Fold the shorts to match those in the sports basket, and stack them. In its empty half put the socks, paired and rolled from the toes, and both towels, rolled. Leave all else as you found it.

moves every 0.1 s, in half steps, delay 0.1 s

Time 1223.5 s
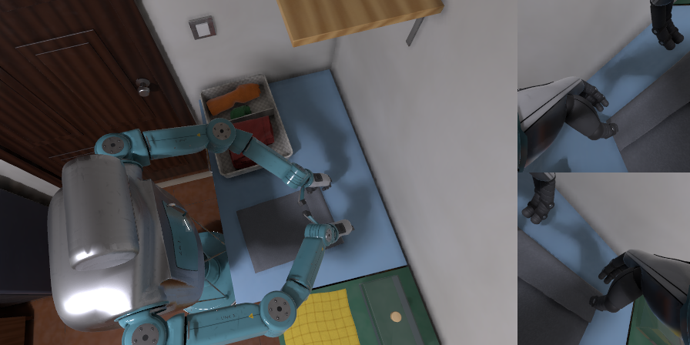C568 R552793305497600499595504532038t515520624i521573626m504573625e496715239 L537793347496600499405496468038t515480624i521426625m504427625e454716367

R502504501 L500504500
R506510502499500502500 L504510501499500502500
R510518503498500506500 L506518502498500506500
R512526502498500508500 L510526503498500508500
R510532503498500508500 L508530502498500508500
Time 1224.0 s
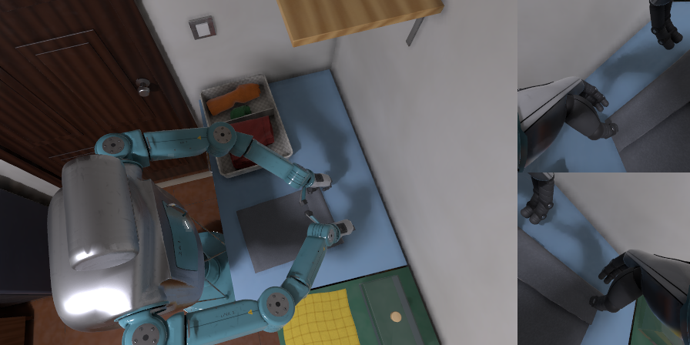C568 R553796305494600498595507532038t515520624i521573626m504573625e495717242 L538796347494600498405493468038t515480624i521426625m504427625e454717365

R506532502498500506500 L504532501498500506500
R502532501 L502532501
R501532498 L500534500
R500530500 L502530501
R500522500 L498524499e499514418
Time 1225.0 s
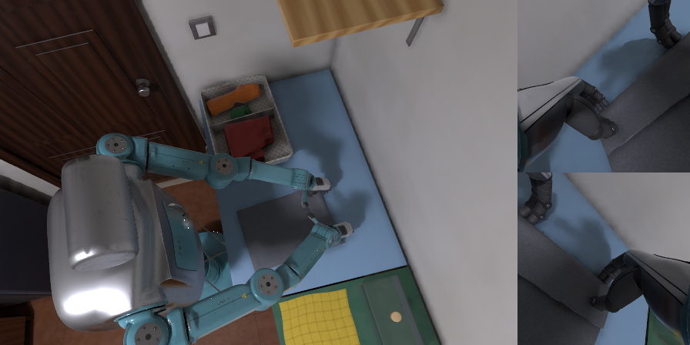C568 R554806305491600497594510532038t515520624i521573626m504573625e488724254 L538806348490599497406490468038t515480624i521427625m504427625e455724341

hold
hold
R500502500 Lm499499501
hold
R500504500 L498504499
R500504500
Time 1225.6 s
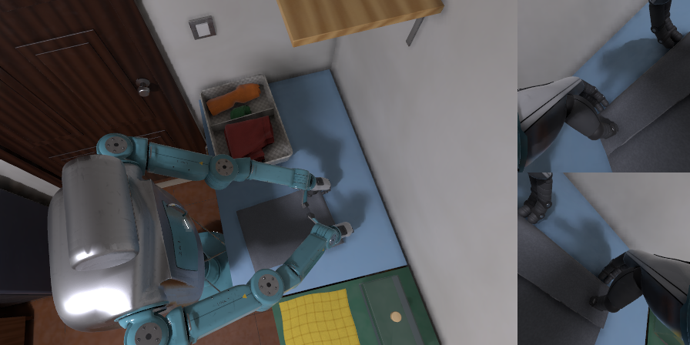C568 R554807305491600497594510532038t515520624i521573626m504573625e488724253 L539806348490599497406490468038t515480624i521427625m504427625e455724340

Lm500498500
hold
hold
Rt500503501i500496500m500496500 Lt500497501i500503501m500502501
R498502499t500505501i500494500m500495500 Lt500496500i500504500m500504500
R496502499t500505500i500494500m500495500 L496504499t500496500i500505500
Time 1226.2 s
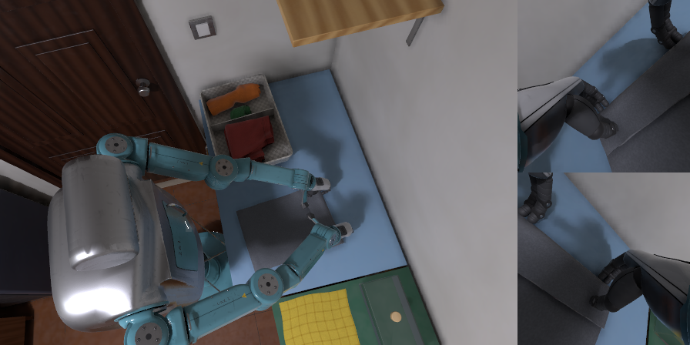C568 R554807305491600497594510532035t515521624i521571626m504572625e488724254 L539806348490600497406490468036t515479624i521428626m504428625e455725340

R496504499t500506500i500494500m500495500 L494504498t500495500i500506500m500505500
R496504499t501507500i500494500m500495500 Lm500504500
R496504499i500494500m500495500 Lt500496500i500505500m500504501
R496502499t501507500i500494500m500494500 Lt500495500i500506500m500504501
Rt500508499i500494500m500494500 Lt500495500i500506500m500505500
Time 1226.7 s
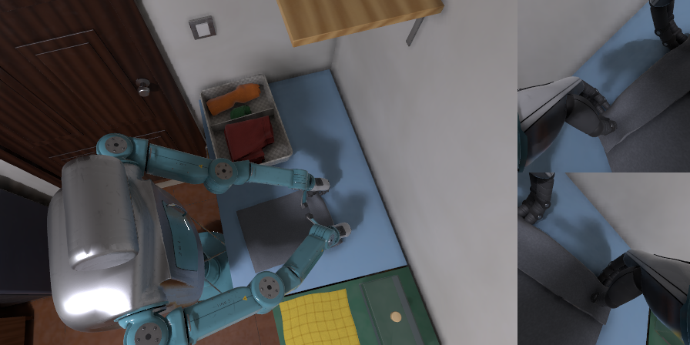C568 R552807305490599497594510532020t515527625i521562626m504563626e489724251 L538806347490600497406490468024t515474625i521436626m504435625e455724337

Rt500508499i500493500m500494500 L498504499t500494500i500506500m500505500
Rt501504499i500493499m500494499 Lt500494500i500507500m500506500
Ri500492499m500494499 Lt500493500i500507500m500505500
Ri500492499m500494500 Lt500493499i500507499m500506499
Ri500492499m500495500 Lt500497499i500508499m500507499
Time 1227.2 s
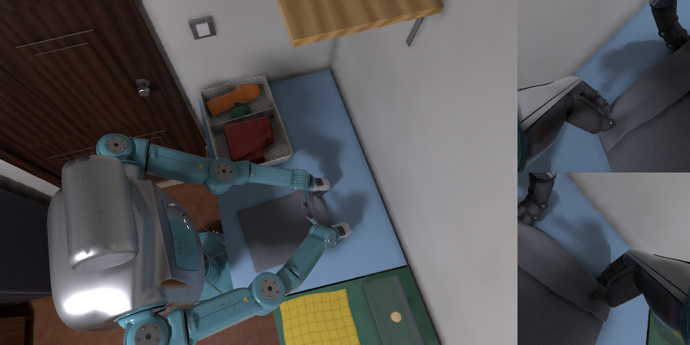C568 R552807305490600497594510532012t515529625i522556626m504556626e489724251 L538806347490600497406490468013t515470625i521443626m504440626e455724336

Ri499491498m500494500 Li500508499
Ri499496499m500493499 Li500503499m500506499
Ri499498499m500493499 Lm500506500
Rt501516496i499489496m500495497 Lm500506500
Rt502526492i498483493m501492495 Lm500507499
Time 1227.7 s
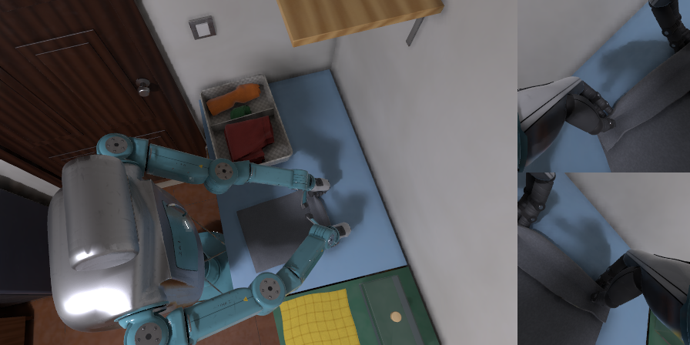C568 R552807305491600497594510532010t515526625i521552626m504551627e489724251 L538807347490599497406490468009t514470625i522446626m504447626e455724336

Rt503533488i497480490m501490493 Lt501491498i499506498m501504498
Ri497483492 Lt502481495i498513496m501506496
Lt503472490i498518492m501508494
Lt504471489i498519491m501510494
Rt502531489
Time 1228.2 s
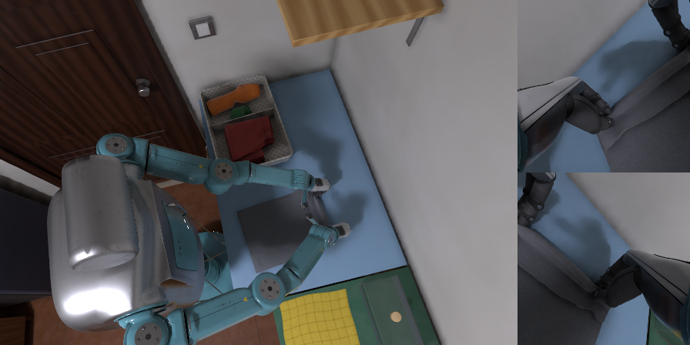C568 R552807305490599497594510532004t516530625i521548625m504550625e489724251 L538807347490599497406490468004t514467624i521448626m504449626e455724336

hold
R501504498i498482491
R499504497m501490495 Li497518492
hold
R499504497
Rm500489494 Lt504472489i498519491
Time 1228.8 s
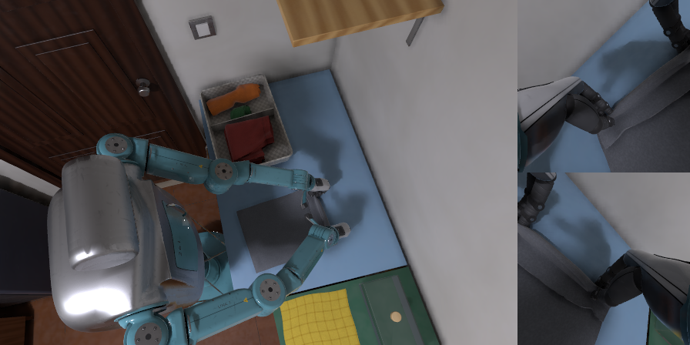C568 R552807305491600497594510532004t517531625i521549625m505551626e489724250 L538807347490599497406490468003t514467624i521448626m504449626e455724336

Lm500511494
Rt502530488
hold
Lm503511495
hold
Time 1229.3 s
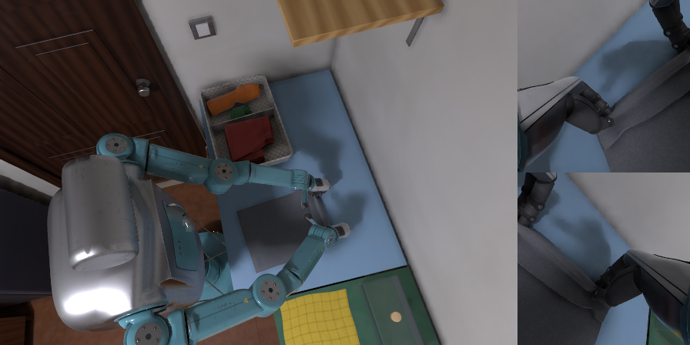C568 R552807305491600497594510532004t516531625i521549625m503551626e489724250 L538807347490599497406490468003t513467624i521448626m502449626e455724336

R499502497501500496500 L501504504
R499502497502500494500 L501504503501500498500
R499500497503500490500
R499500497504500489500 L500504500
R499498497504500487500
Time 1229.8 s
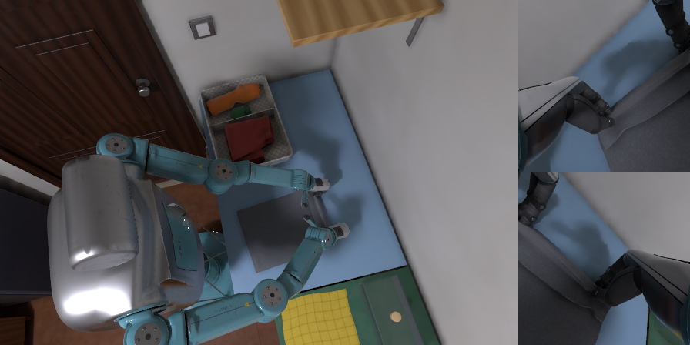C568 R552807305496600499595504532004t516531625i521549625m503551626e491724247 L538807347491600497406491468003t514467624i521448626m505449626e455725336

R498498499502500486500 L501504503501500498500
R499498497504502489500
R499498497504502489500
R498498499504500487500 L502506501501498498500
R498498499504500487500
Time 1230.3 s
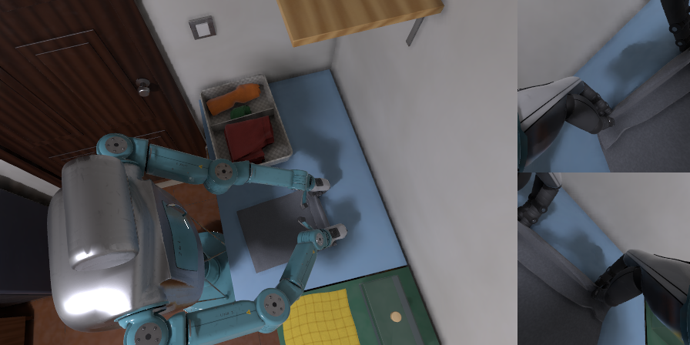C568 R551806304508600503594491532004t517531625i521549625m503551626e492725240 L539807347492600498406492468003t514467624i521448626m505449626e455725337

R498498499504500489500e502500488 L501506503501500498500
R498498499504500489500
R498498499504500487500
R498498499504500487500 L499506502501500498500
R500496500504500489500
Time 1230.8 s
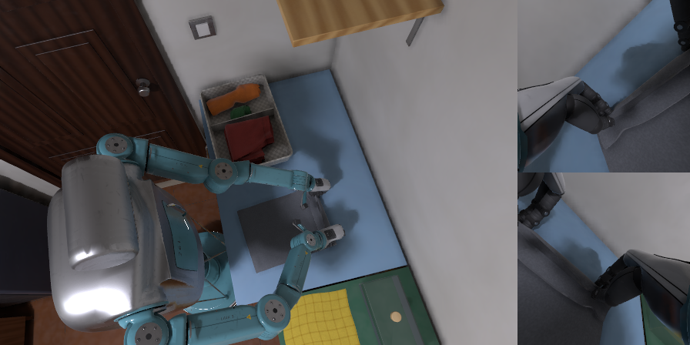C568 R551805304519598506593479531004t517531625i521550625m503551626e492726236 L539807347493600498405493468003t514467624i521448626m505450626e454725337

R500496500504500489500 L501506503
R500498500503500490500 L502506501501500498500
R500500500502500494500
hold
L499506502
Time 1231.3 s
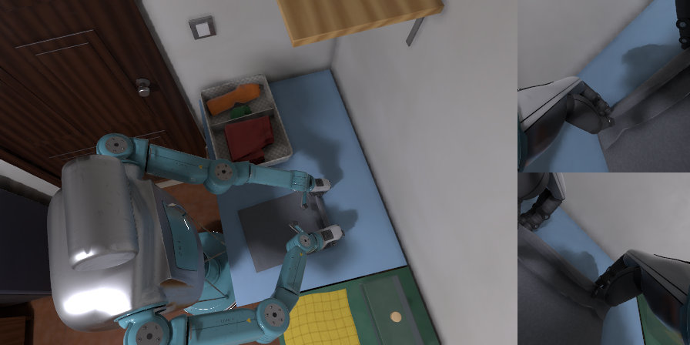C568 R551804304526596509591473531004t517532625i521550625m503551626e491727235 L539807347494600499405494468003t514467624i521448626m505449626e454725336

hold
R500502500
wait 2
L500508500
L500508500499500502500
Le500502544
L498506499e499502554
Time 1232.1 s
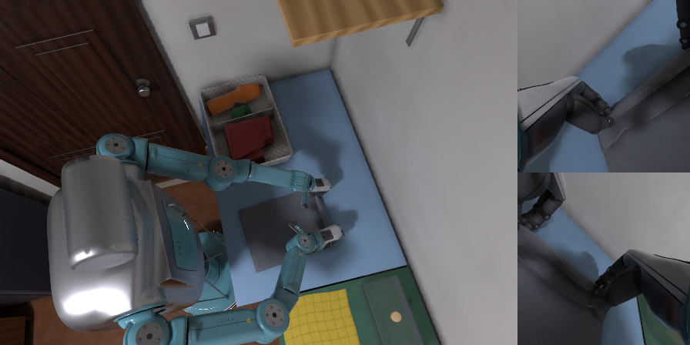C568 R551804304526596509591473531004t517532625i521550625m503551626e491728234 L539807347493600499405493468003t514467624i521448626m505449626e454725339

L496502499e498500560
L494496500e495500561
L493490502501500498500e494498557
L493484502499500496500e492496552
L495484503500500494500e493494542
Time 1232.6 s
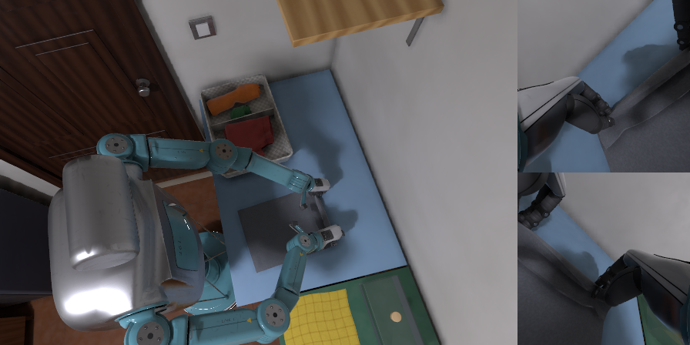C568 R551804304526596508591473531004t517532625i521550625m503551626e491728234 L538805347494600499405494468003t514467624i521448626m505449626e454725354

R500500500 L497488503e495496528
L497494501
L500498500
hold
hold
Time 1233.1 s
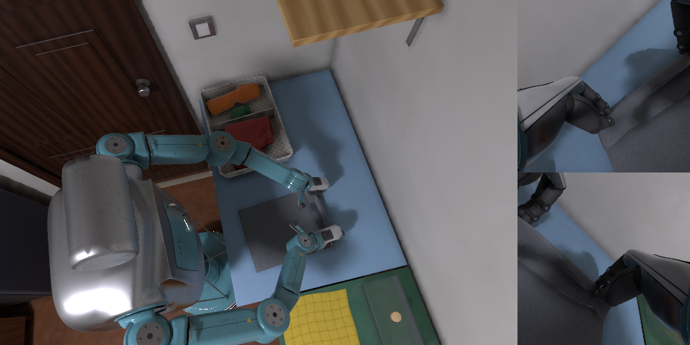C568 R551804304526596509591473531004t517532625i521550625m503551626e491727235 L538803347496600499405496468003t514467624i521448626m505449626e453724360

hold
R500500500501500496500 L497500501502500494500
R498500499502500492500 L497500501504500487500
R497498497504500489500 L494498500507500479500
R497498497505500485500 L492498498509500473500
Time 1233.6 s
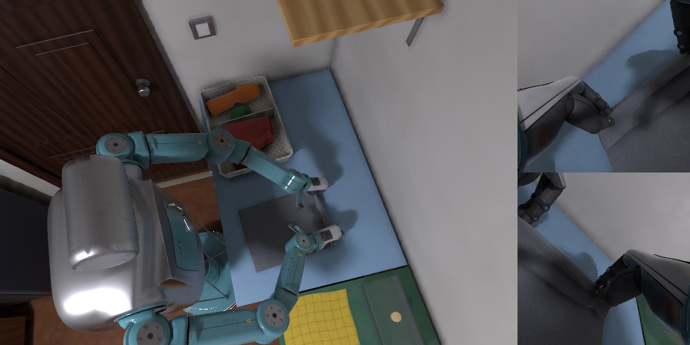C568 R551804304530595510590468530004t517532625i521550625m503551626e490729233 L538803347505600502405505468003t514467624i521448626m505449627e451725364

R497498497505500483500 L492498498510500470500
R496498499505502483500 L492498498510500470500t504472489
R496498499505502483500 L492500499510500470500
R496498499506500481500 L492498499510498470500i498520491e482520509
R494500498507500479500 L492498498510500470500
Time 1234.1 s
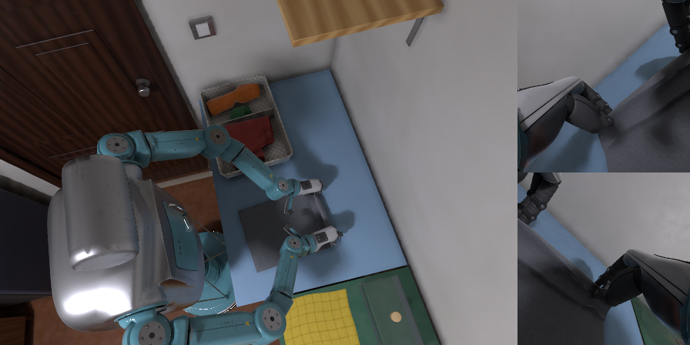C568 R550803304544588515584453528004t517532625i522550626m503551626e488733232 L536802347531594511411533470003t514466624i521448626m505448627e445730370

R495498496507500479500 L492498498510500470500m500513493
R492498498507500477500e489516501 L490500497510500470500
R492498498507500477500 L490498497510500470500t503473489
R490500497507500477500 L490500497510500470500
R491500495507500477500 L489500496510500470500
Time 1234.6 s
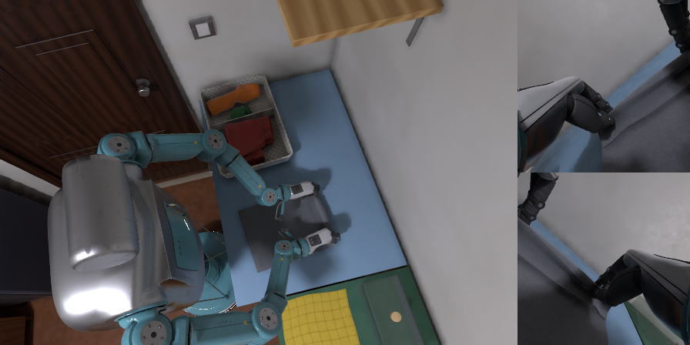C568 R549802304561577520573436524003t517532624i522550626m503552626e484738232 L535801347556581518423559474002t516465624i523448626m509448628e441737369

R489500494507500477500m502488494 L485500495512500470500
R485498495507500477500 L482500496512500470500
R477498493507500477500 L477502495509500471500
R473500491507500477500 L471502491509500473500
R474502490505500483500 L471502491506500481500
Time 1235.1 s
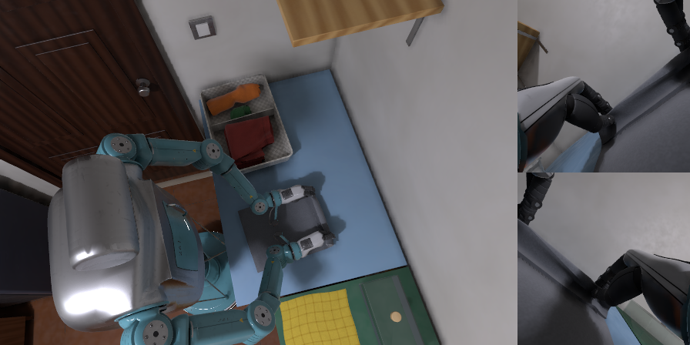C568 R545801302573563525560423520003t517533624i522550626m505552627e481742232 L531801345573564524439577479002t516464624i523448626m509447628e438743364

R476502490503500490500 L475502494504500489500e493508496
R476504490 L477504495
R478506491499500497500 L479504493
R480508491 L477508495
R479510493500502500500e497502497 L478510495
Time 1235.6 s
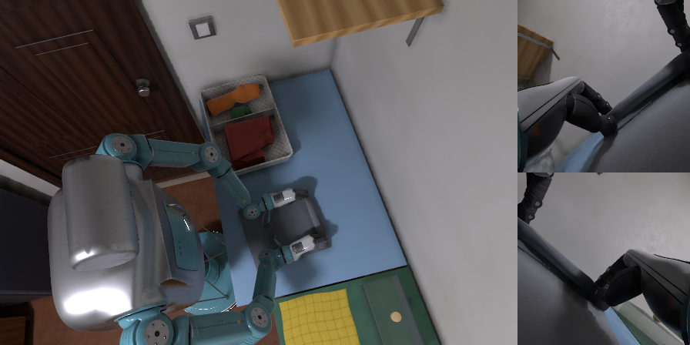C568 R539802300577558526555418519003t518533624i522550626m506552627e477746230 L524801343577558526445582481002t516464624i523448626m509447628e434746364

R483508493499502502500 L484512497
R489508494499500502500 L490510499499500502500
L494504498
hold
L499502502
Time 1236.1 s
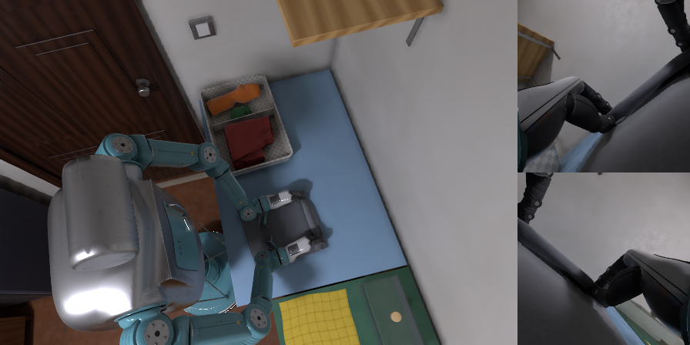C568 R536803299577559526556419519003t518533624i522550626m506552627e477746230 L522803342577559525445581481002t516464624i523448626m509447628e433747364

hold
hold
R500498500t501527490i497481491m499489493 L500498500t502475490i496519491m496513492
Rt499517495i499493497m499497496 Lt500486495i497509496m496506495
R501496498t498503499i499507500m499508498 L501496503t499500499i499494499m496494497
R501496498t498496500i499513500m501511498 L501496503t499507500i499489499m497490497
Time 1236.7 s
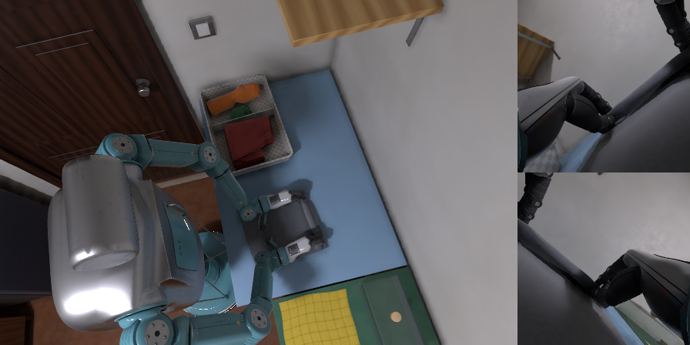C568 R536803299577559526556419519006t518534624i522554626m504555626e477746229 L522803342577559525444581481004t515464624i522445626m506446627e433747364

R501496498t497494500i499514499m500512499 L499494502t500509501i499485500m498487499
R500496500t497493500i499511498m500509499 Lt500509501i499489499m499491500
R496496501t499497500i500505499m500504500 L497496497t500504500i500496499m499496500
R490496499i501500500m500500501 L491498495t500501500i500501500
R488498498i501498501m500498501 L489498494t500499500i500502500m500501500
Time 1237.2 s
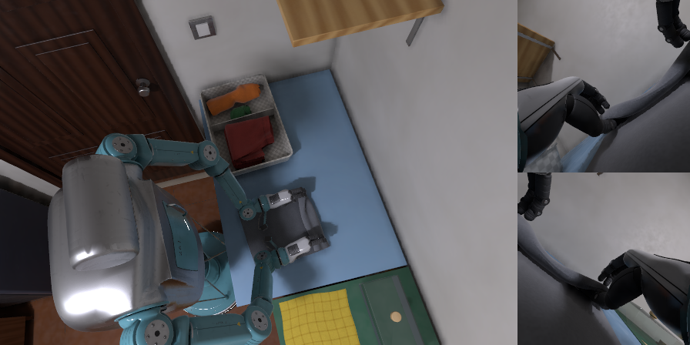C568 R535802298577559525556419519025t515527624i521567625m504567625e478745228 L521802342577559526445581481025t515473624i521433625m504434625e433746365

R488498498t500501500 L489498494t500498500i500499500
R489498496 L489498496t500493499i500501499m500502500
R489498494 L489498496t500491498i500502499m500502499
hold
R498500499 Lt500497499
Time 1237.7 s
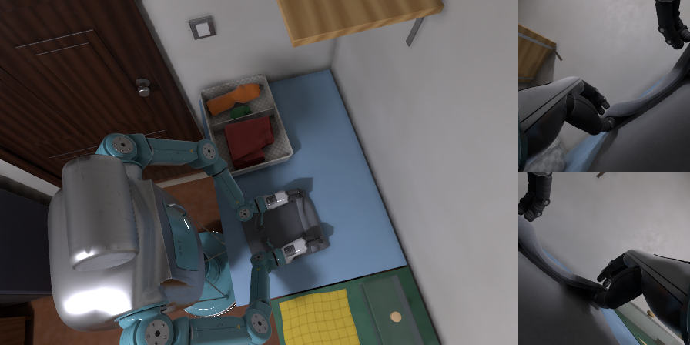C568 R532801297577559525556419519022t515528624i522565626m504565626e477746226 L518801341577559526445581481015t515465623i521435624m504436624e432747367

L500500500
Lt500502501i500499501
Lm500499501
R498494499499500504500t500495500i500505500m500506500 L498496499499500504500t500503501i500498501
R494486500497500510500t500491500i500509500m500509500 L494486498497500510500t500507501i500496500m500495501
R492476499495500517500 L490476497495500517500t500512501i500493500m500492500e505476537
R490472497491500527500 L489470496493500527500t500513501i500493500m500491500e506468546
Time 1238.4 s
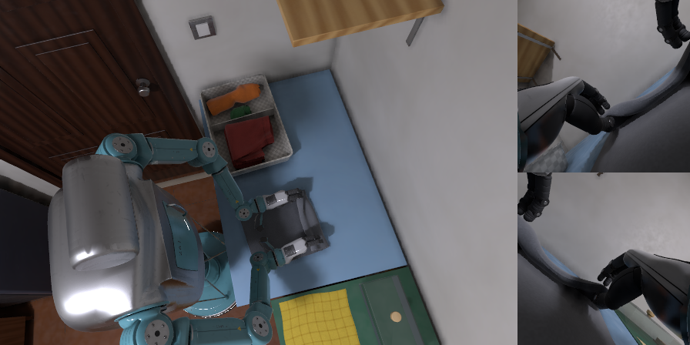C568 R531799297574562524559422520034t515522624i522571626m504572626e480743223 L517799341574562525441578480022t515470624i521432625m504433625e432744371

R494470498490500530500 L494470498492500531500t500509500i500495500e509464545
R501474503490500532500 L503474499490500532500
R507478504490500532500 L508480501490500532500
R511480506490500532500e528460492 L512482502490500532500
R511484504490500532500e528460497 L511484504490500532500
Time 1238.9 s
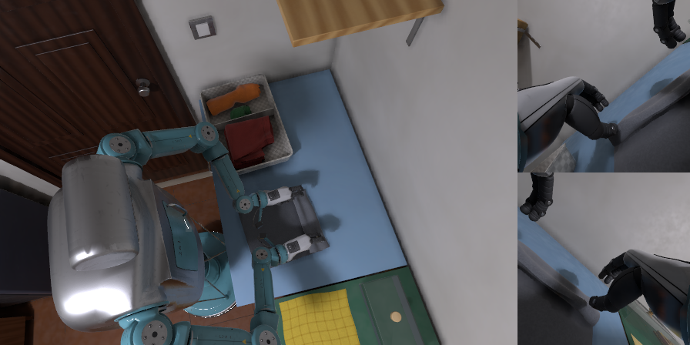C568 R531794297554583517578444526040t515519624i522574626m504574626e486734217 L516794340554582519422557474040t515480624i521426625m504426625e435736380

R513488506490500532500e525462502 L513488504490500532500
R515494505490500532500 L513492504490500532500
R515496505490500532500 L513496504490500532500
R515498505490500532500 L513498504489500534500
R515498507492500533500 L518498504487500534500e526466498
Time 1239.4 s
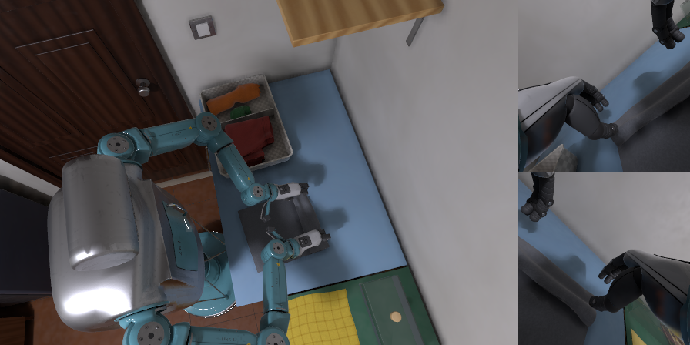C568 R533792298530595509590468530040t515519624i522574626m504574626e491727218 L518792341530595511410532470040t515481624i521426625m504426625e438729382

R517498507492500533500 L517500505490500532500
R517500505489500534500 L517500505490500532500
R519500506489500534500e516468535 L517500505490500532500
R519502506490500532500 L519502506490500532500
R517504505491500529500 L517504505491500529500
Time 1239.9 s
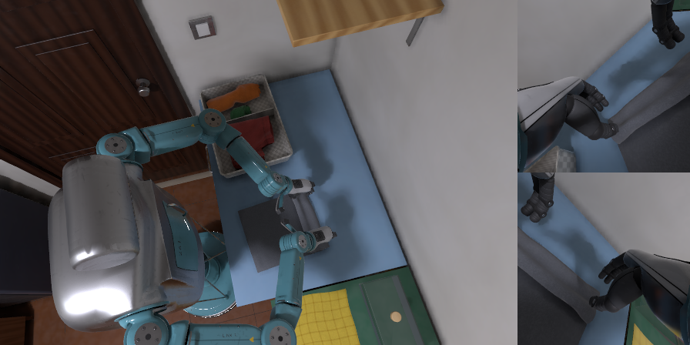C568 R537792300498600499595502531040t515519624i522574626m504574626e496718226 L522792342498600500405498468040t515481624i521426625m504426625e446721378

R513504504493500523500 L514504502491500522500
R509500505496500513500 L508502501494500513500
R502500501498500506500 L504500501498500506500
hold
hold
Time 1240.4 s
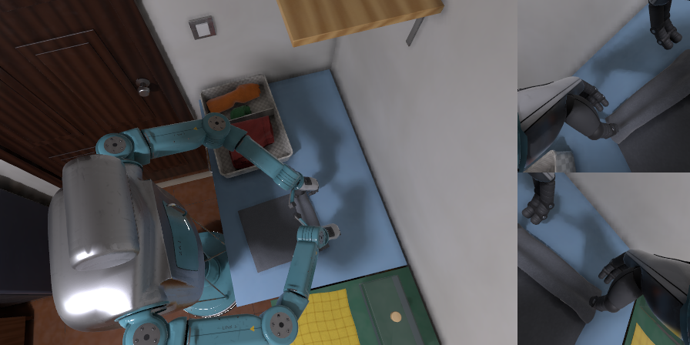C568 R539793301484598494593517531040t515519624i522574626m504574626e496717231 L524793343483598495407483469040t515481624i521426625m504426625e449720375

hold
R502506501498500506500 L501504503498500506500
R502512501496500511500 L503510503496500511500
R504518501495500517500 L506518502495500517500
R504524501493500521500 L504524499493498521500
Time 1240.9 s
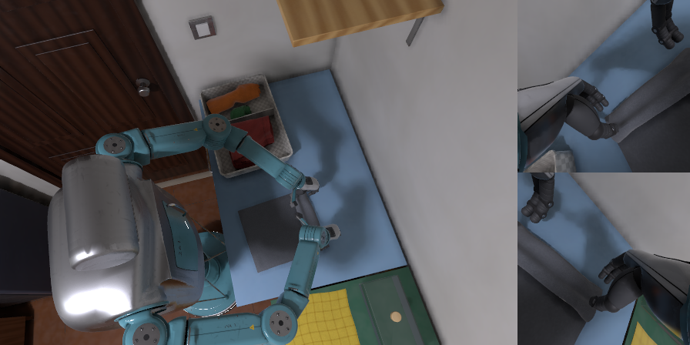C568 R538794300480598493593522531040t515519624i522574626m504574626e496717233 L524794343479598494407478469040t515481624i521426625m504426625e450720373

R503526503495500517500 L503526499495498517500
R501528503497500510500 L502528501497500510500
R500530500499500504500 L500530500499500504500
R500532500 L500530500
R500526500 L500526500500500500500
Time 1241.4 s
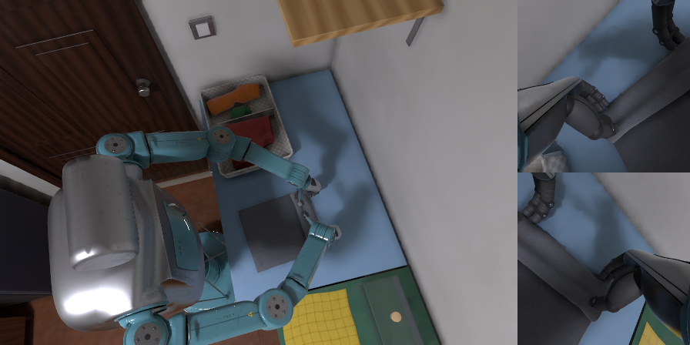C568 R538801300467594489589534530040t515519624i522574626m504574626e493721242 L525801343468594489411466470040t515481624i521426625m504426625e453723363

R500520500 L500520500
R500510500 L500512500
hold
Rm500501500
hold
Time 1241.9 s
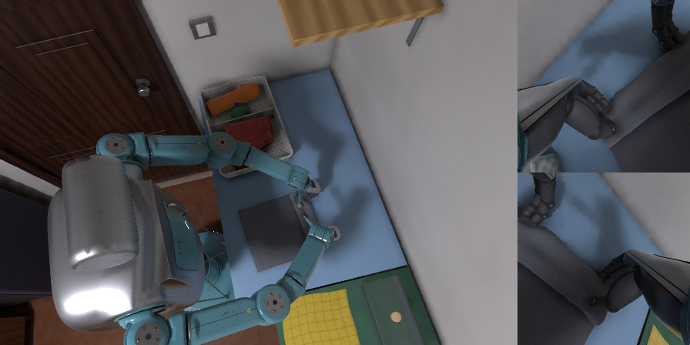C568 R538805301468594489589534530040t515519624i522574626m504574625e492723244 L525805343468594489411466470039t515481624i521426625m504426625e453724359

hold
hold
R500502500i499500500 L500502500i500499500
Rm500502500 Lm501499500
R500504500 L498504499
Li500498501
Lm500499501
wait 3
R498502499t500505500i500495500m500497501 Lt500495500i500506500m500505500
Rm500496501 L498502499
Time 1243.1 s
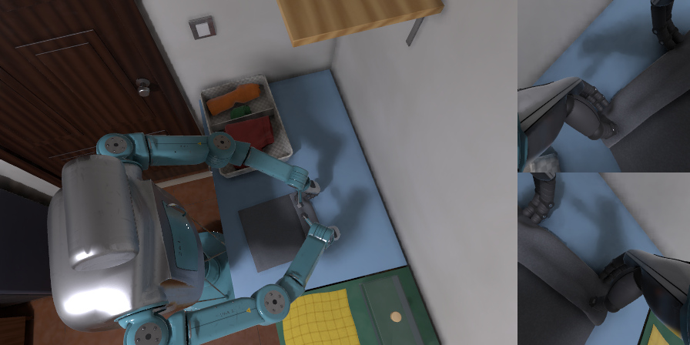C568 R538805301468594490589534530040t515519624i521574626m504574625e492723244 L524805343468594489411466470040t515481624i521426626m504426625e453725359

R496502499i500494500 L496502499i500506500m500505500
R495502496t500504500i500494500m500495500 L494502498t500496500i500506500m500505500
R495502496t500504500i500494500m500495500 L494502500t500496500i500506500m500505500
R496502499t500504500i500494500m500495500 L496502501i500507500m500505500
R496502501t500504500i500494500m500495500 L496500499t500496500i500507500m500505500
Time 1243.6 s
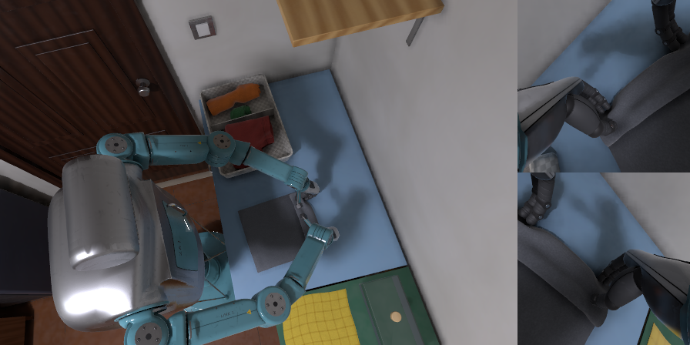C568 R538805300468594489589534530026t515525624i521566626m504567625e492723243 L524805343468594489411466470025t515475624i521435626m505434625e452725361

Rt500504500i500494500m500495500 L496502499t500496500i500507500m500505500
R496500499t500504500i500494500m500495500 L496502499t500495500i500507499m500505500
R494502498t500504500i500493500m500495500 L496502499t500495500i500508499m500506500
R494504498t500505500i500493499m500495500 L496500499t500495500i500507500m500506500
R496504499t500505500i500493499m500495500 L494502498t500494500i500506500m500506500
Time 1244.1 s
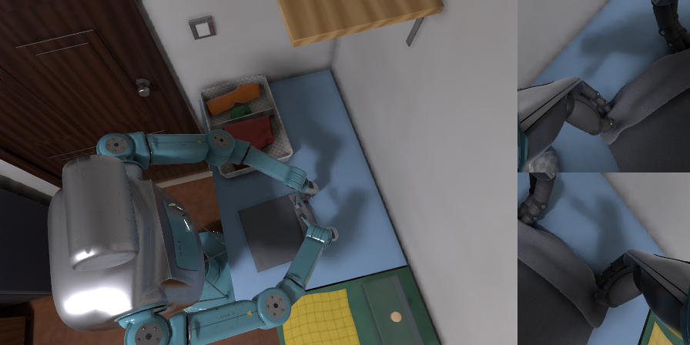C568 R537806300468594489589534530013t515531624i521557626m504560625e492723242 L523805342468594489411466470013t515470625i521445626m505440626e452725362

R496504499t500506500i500493499m500495500 Lt500493499i500507498m500506499
R494502498t500507500m500494500 L496502499t500492499m500507499
R495502496t500506499i500493498m500494499 L496502499t500496499i500503499m500507499
Rt500503499m500494499 L494502498m500507499
R496504499i500496499m500494500 Lt500490497i500504498m500503498
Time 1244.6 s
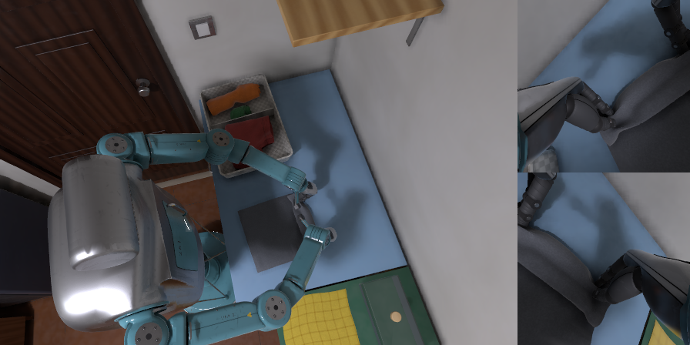C568 R535806299468594489589534530005t515533626i521553626m504553626e492724241 L522806342468594489411466470006t515470626i521451625m505447627e451725363

Rt501515496i499491497m500497498 L498502499t501479494i499511496m500506496
R498502499t503525492i498485494m501495496 Lt502470489i498516492m500508494
Rt504533487i497480491m501493495 L498502499t503467487i497517491m500510494
Lm501509495
L499504502m501508496
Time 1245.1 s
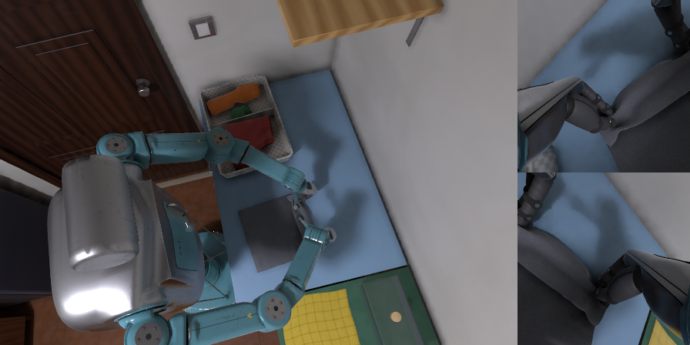C568 R535806299468594489589534530001t515534625i522550626m504550625e492724240 L521806342468594489411466470002t515468625i521452625m503450624e451726364

hold
Rt503531487
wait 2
Rm500491495
L502502501501500498500
R502502501502500494500 L501500503502500492500
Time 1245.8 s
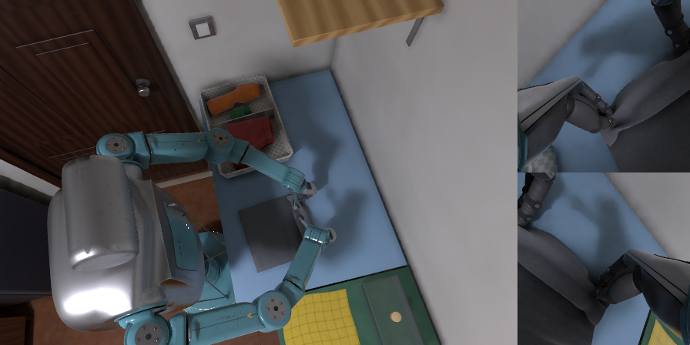C568 R535806299468594489589534530000t515535625i522550626m504550625e492724240 L521806342468594489411466470002t515468625i521452625m503450625e451726364

R502498501505500485500 L501498503505500485500
R504496499508500475500i496481491m502492496 L503496503507500477500
R504494499510500470500 L503494503510500470500
R504492499510500468500 L503492503511500466500
R504492499511500466500 L503492503511500466500
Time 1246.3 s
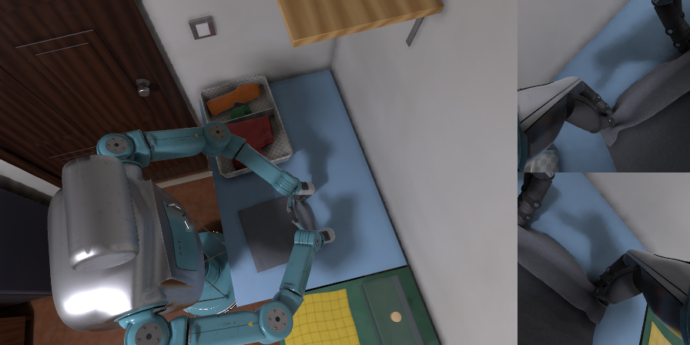C568 R536805299488599496594513531000t515535625i523550626m504551625e493724232 L522805342488599497406488468002t515467625i521451625m503450625e446727372

R506492500511500466500 L506492502511500466500
R506492502511500466500 L503494503511500466500
R504492501511500466500i496481491e490516478 L503492503511500466500e481514515
R504492499511500466500e489518482 L505492504511500466500e482516509
R504494499511500466500e484524484 L504494501512500464500e482520505
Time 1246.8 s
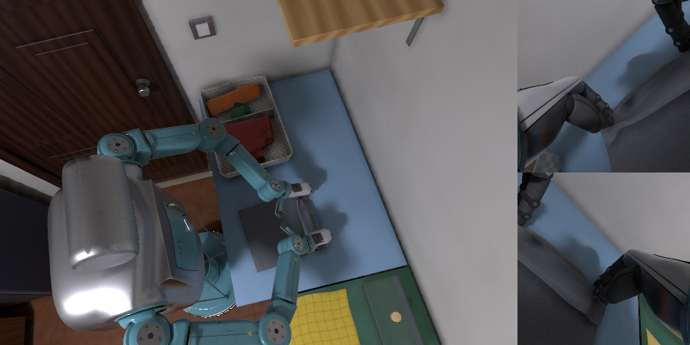C568 R539803300516599505594483531000t515535625i522550626m504551626e491728226 L524802343515599506406516469001t515466625i521451625m503449625e442730376

R503496499511500466500 L503494503512500464500
R503494499511500466500 L501494503511500466500
R503496499511500466500 L501496503511500466500
R501498498511500466500 L499498502511500466500
R500498500511500466500 L499498502511500466500
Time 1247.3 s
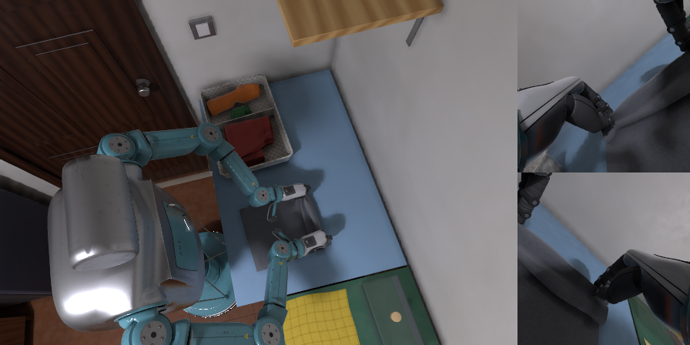C568 R540801300545588515584453528000t515536625i522550626m504551626e487735223 L526801344545588515416547472001t515466624i521450625m503449625e437736376

R501498498511500466500e482524509 L499498502511500466500
R501500498511500466500 L499498502511500466500
R501500498511500466500 L499500502511500466500
R499500497510500468500 L497500501510500468500t503472489
R499500497509500473500 L497500501509500471500
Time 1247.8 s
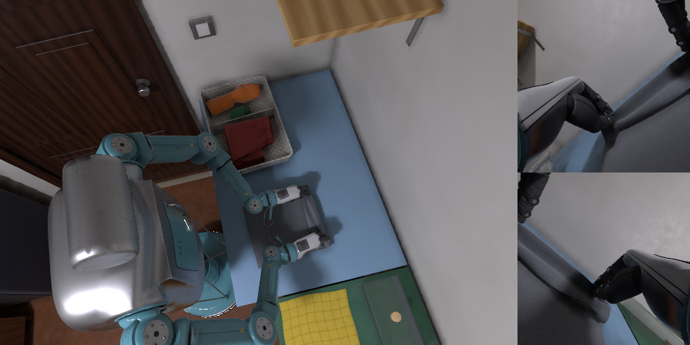C568 R541800301569569523565427522000t515536625i522550626m504551626e481742225 L527799344569569523435573478001t515465624i521450626m503449625e434743371

R498500499507500479500 L499500502507500479500
L500500500
hold
hold
R497498497499500497500 L496500499501500498500
R491496495499500496500 L492502498502500494500
